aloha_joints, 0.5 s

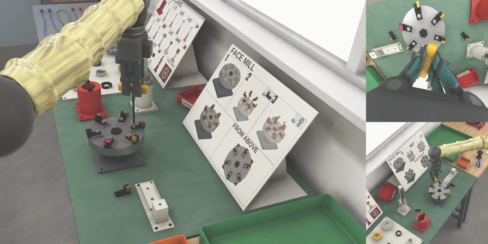R joints 115 24 79 79 113 93 -94, 827 -32 217, 0 0 -100, 53 85 0, 17. Torso joints 475. Camera 570 -916 700, 35 76 -54, 92 -39 5
[2.010, 0.415, 1.371, 1.381, 1.967, 1.629, -1.642, 0.15, 0.475]

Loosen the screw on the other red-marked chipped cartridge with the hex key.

[2.086, 0.393, 1.247, 1.377, 2.054, 1.562, -0.645, 0.00, 0.475]
